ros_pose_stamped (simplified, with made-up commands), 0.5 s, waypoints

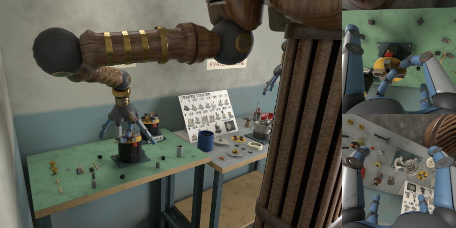R 390 -636 1060, 0 0 -100, 44 90 0, 195, tips 0 -110 179, 109 0 179, 0 109 179, -109 0 179. L 526 366 923, 9 -10 -99, -66 74 -13, 18, tips 0 17 163, 131 0 170, 0 -20 162, -123 0 174. Base. Camera -393 791 1373, 77 -56 -31, -58 -81 3
right_pose: {position: {x: 0.3895, y: -0.6357, z: 1.0603}, orientation: {x: 0.228, y: 0.974, z: 0.000, w: 0.000}}
right_gripper: {position: 0.1954}
right_thumb: {thumb_x: 0.0000, thumb_y: -0.1096, thumb_z: 0.1789}
right_index: {index_x: 0.1094, index_y: 0.0000, index_z: 0.1790}
right_middle: {middle_x: 0.0000, middle_y: 0.1094, middle_z: 0.1790}
right_ring: {ring_x: -0.1094, ring_y: 0.0000, ring_z: 0.1790}
left_pose: {position: {x: 0.5257, y: 0.3657, z: 0.9235}, orientation: {x: -0.356, y: 0.932, z: -0.063, w: 0.025}}
left_gripper: {position: 0.0180}
left_thumb: {thumb_x: 0.0000, thumb_y: 0.0174, thumb_z: 0.1628}
left_index: {index_x: 0.1313, index_y: -0.0002, index_z: 0.1695}
left_middle: {middle_x: -0.0001, middle_y: -0.0201, middle_z: 0.1625}
left_ring: {ring_x: -0.1228, ring_y: -0.0004, ring_z: 0.1741}
base: {forward: 0.0000, left: 0.0000, turn_left: 0.000}

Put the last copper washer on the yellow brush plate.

right_pose: {position: {x: 0.3893, y: -0.6356, z: 1.0604}, orientation: {x: 0.228, y: 0.974, z: 0.000, w: 0.000}}
left_pose: {position: {x: 0.5585, y: 0.3798, z: 0.9453}, orientation: {x: -0.243, y: 0.969, z: -0.034, w: 0.021}}
left_gripper: {position: 0.0284}
left_thumb: {thumb_x: 0.0000, thumb_y: 0.0235, thumb_z: 0.1628}
left_index: {index_x: 0.1418, index_y: -0.0002, index_z: 0.1612}
left_middle: {middle_x: -0.0001, middle_y: -0.0238, middle_z: 0.1632}
left_ring: {ring_x: -0.1438, ring_y: -0.0004, ring_z: 0.1600}
